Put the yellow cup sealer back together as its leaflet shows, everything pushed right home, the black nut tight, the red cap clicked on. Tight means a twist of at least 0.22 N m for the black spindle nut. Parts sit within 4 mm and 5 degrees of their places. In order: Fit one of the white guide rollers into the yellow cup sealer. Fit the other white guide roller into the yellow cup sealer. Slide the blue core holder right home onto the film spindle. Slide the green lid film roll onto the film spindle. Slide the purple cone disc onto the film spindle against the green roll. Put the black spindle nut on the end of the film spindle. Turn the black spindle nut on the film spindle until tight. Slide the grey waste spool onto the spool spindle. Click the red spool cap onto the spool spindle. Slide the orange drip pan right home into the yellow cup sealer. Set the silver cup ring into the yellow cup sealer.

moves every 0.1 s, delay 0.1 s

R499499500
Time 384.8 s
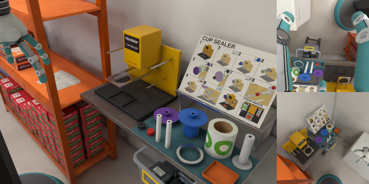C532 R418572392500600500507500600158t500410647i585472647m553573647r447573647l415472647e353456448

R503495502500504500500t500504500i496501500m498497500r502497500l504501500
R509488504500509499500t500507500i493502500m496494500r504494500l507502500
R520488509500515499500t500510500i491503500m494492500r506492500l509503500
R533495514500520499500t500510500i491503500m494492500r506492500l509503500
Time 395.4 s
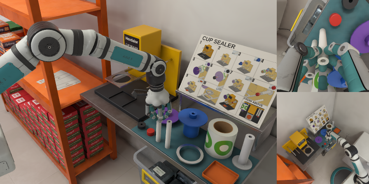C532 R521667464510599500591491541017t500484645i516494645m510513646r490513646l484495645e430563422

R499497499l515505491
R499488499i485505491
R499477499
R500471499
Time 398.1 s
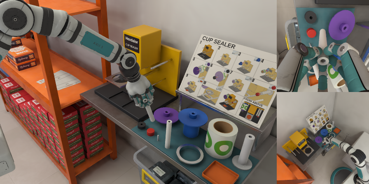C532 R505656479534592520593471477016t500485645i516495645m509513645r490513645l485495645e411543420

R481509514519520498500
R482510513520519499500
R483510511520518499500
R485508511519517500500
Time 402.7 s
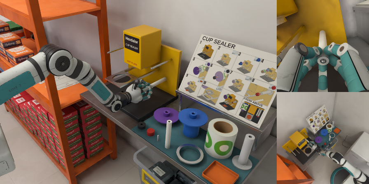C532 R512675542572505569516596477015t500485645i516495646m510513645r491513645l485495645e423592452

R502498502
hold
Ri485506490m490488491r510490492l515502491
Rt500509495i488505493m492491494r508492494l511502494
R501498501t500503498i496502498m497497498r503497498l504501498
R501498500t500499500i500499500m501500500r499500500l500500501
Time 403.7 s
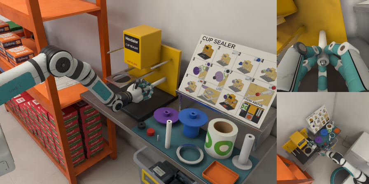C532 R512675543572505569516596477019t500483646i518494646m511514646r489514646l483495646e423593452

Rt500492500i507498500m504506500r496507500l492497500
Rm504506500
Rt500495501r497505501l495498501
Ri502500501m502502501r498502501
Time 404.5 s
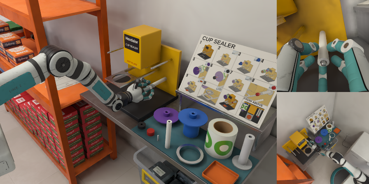C532 R512675543572505570516596477036t500474647i525492647m516521647r485521646l476492647e423593452

hold
hold
R491499491
R484498482499500501500t500499500i501499500m501501500r499502500l498500500
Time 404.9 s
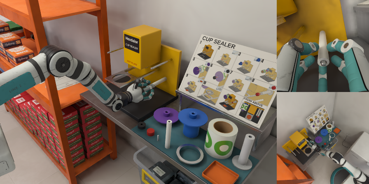C532 R512675542572505570516596477036t500474647i525492647m516521647r485521646l476492647e423593452

R484496473495500502500t500497500i503499500m502503500r498503500l497499500
R491494466490501504500
R502491458485502507500m501502500
R512487453481503509500
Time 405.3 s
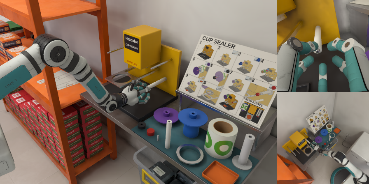C532 R506674530572516568512593466041t500471647i527491647m517523647r483523646l473491647e422581449

R517486451480503510500
R518486451480503510500
R518485452480503510500
R518483452480502511500
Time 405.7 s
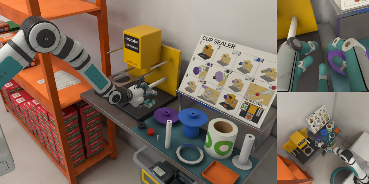C532 R514669509570544556497580440042t500471647i528491647m517524647r483523646l473491647e421563436

R519483452479501512500
R519483453479500514500
R519482454481499515500
R518481454481498516500
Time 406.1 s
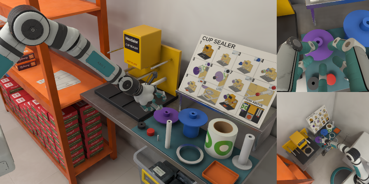C532 R522663488560571537484556418042t500471647i528491647m517524647r483523646l473491647e419552425

R518482455482497517500
R516482457483497518500
R514483460485497519500
R512484463487496520500
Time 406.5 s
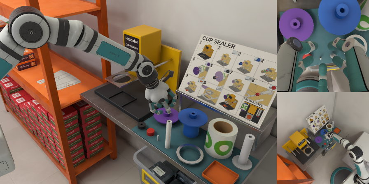C532 R528656469537591518478528406042t500471647i528491647m517524647r483523646l473491647e422551418

R509489467488495520500
R505495472489495519500
R502504483492495516500
R500510494495496512500
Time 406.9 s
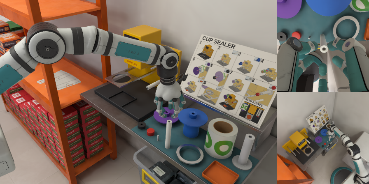C532 R531653455508600503480505402042t500471647i528491647m517524647r483523646l473491647e432562417

R499508499497498506500
hold
hold
hold
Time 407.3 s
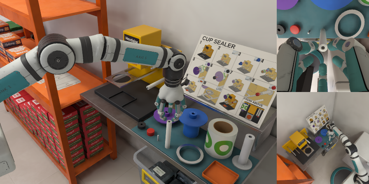C532 R531655454500600500483500401042t500471647i528491647m517524647r483523646l473491647e437571418

hold
R499500500
R499500501
hold
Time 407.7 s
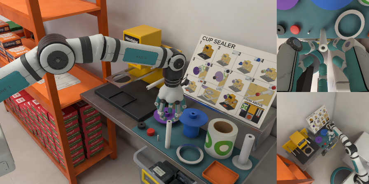C532 R531656454500600500483500401042t500471647i528491647m517524647r483523646l473491647e437571418

hold
hold
R500509499
R500520499
R500524499
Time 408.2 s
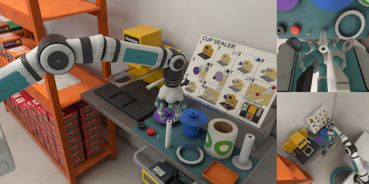C532 R531657455500600500483500401042t500471647i528491647m517524647r483523646l473491647e438572418

R500522500
R499513499
hold
hold
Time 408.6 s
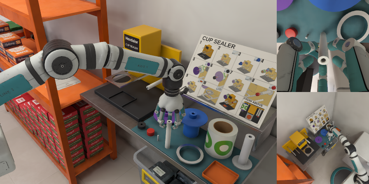C532 R531667455500600500483500401042t500471647i528491647m517524647r483523646l473491647e439576419

R499499500t500502500i498501500m499498500r501499500l502501500
Rt500506500i494502500m497495500r503496500l505502500
Rt500509500i491503500m495493500r505493500l508503500
Rt500510500i490503500m494491500r506491500l510503500
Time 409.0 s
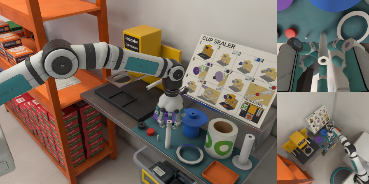C532 R531667455500600500483500401039t500473647i526492647m516522647r484522647l474492647e439576419

Rt500511500i489503500m493491500r507491500l511504500
Rt500506500i494502500m496495500r503496500l506502500
Ri494502499m496495499r502498499l506502499
Rt500505496i492503495m495493495r505493495l507502495
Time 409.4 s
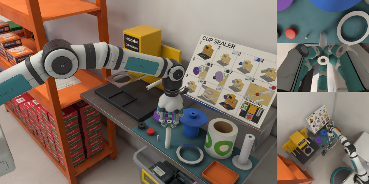C532 R531666455500600500483500401019t500484648i516495648m511514648r489515648l484495648e439576419

Rt500510494i486505491m491488491r509488491l514504491
Rt500514492i481506487m488483487r512484488l519506488
Rm489484488l518505489
Ri483507489r512485490
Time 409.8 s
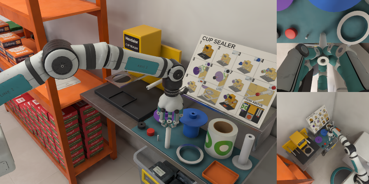C532 R531667455500600500483500401016t500485646i514495647m510513647r490513646l485496646e439576419

R499496499t500512493
R499487499
R499477499
R499471499
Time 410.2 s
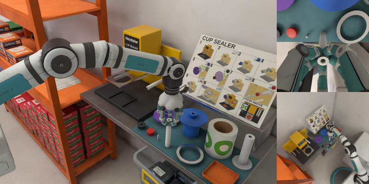C532 R531663455500600500483500401016t500485646i514495647m510513647r490513646l485496646e439575419

R499473499
R499484499
hold
hold
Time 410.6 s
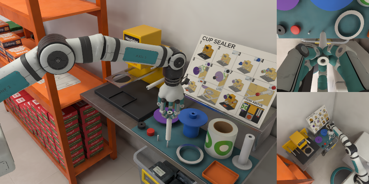C532 R531655455500600500483500401016t500485646i514495647m510513647r490513646l485496646e437571418

hold
R494491505503499497500
R487486511506499493500
R476489519508498491500i484508489m488485489r512486489l518504489
R468497526509498490500
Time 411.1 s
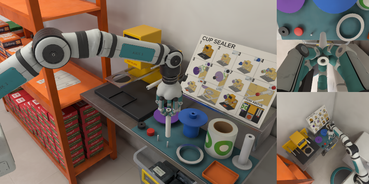C532 R529652458505600504484505401016t500485646i514495647m510513647r490513646l485496646e433564417

R463503532510498489500
R460507534510497488500
R459510534510497487500
R459511534511498486500
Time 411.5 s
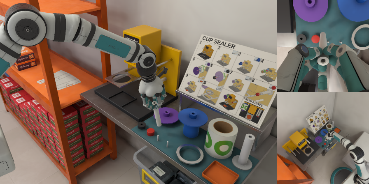C532 R514653471521596519490522403016t500485646i514495646m510513647r490513646l485496646e419548418

R459512534511498486500
R459512534510498486500
R460512534509497486500
R460512534508497487500
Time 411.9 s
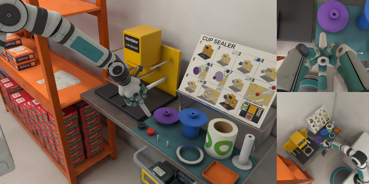C532 R496659487540585534500537407016t500485646i514495646m510513647r490513646l485496646e407540420

R460512534508497486500
R459512535508496486500
R459511536508496486500
R460511535508496486500i484509489r513486489l517503490
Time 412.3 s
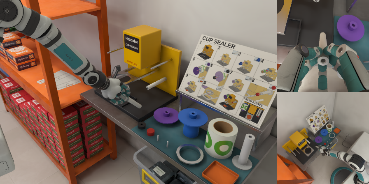C532 R479664503554570546513547413016t500485646i514495646m510513647r490513646l485496646e401540428

R460512534507495485500
R461511535507495485500
R461511535508495485500
R462510536509495485500
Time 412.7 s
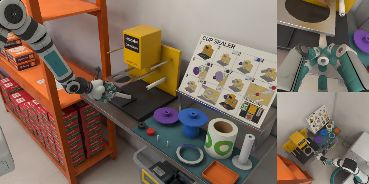C532 R461669519564552556530551419016t500485646i514495647m509513647r490513646l485495646e395547442

R463510537510495485500
R465509538511495485500
R470508541512497485500
R477507542514498485500
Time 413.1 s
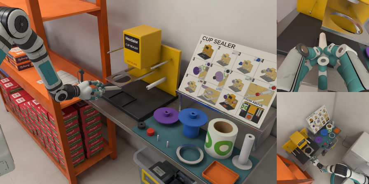C532 R445673537569528567547553430016t500485646i515495647m509513647r490513646l485495646e389561458

R489505534513500488500
R503501524510501492500
R507498513506501495500
R504499503
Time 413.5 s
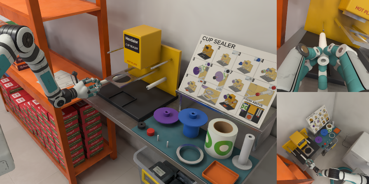C532 R440675553572503570557556439016t500485646i515495647m509513647r490513646l485495646e385579469

hold
hold
hold
Rm489484488r514487489l517504490
hold
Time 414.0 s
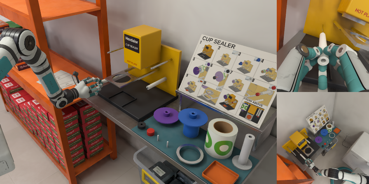C532 R441675554572501570558556440016t500485646i515495647m509513647r490513646l485495646e385581470

R500497498
hold
R500498498
hold
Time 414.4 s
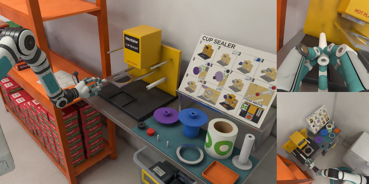C532 R441675554572501570558556440016t500485646i515495647m510513647r490514646l486496646e385581470

hold
R504500503502500499500
R508501507503500498500
R508500507502500498500
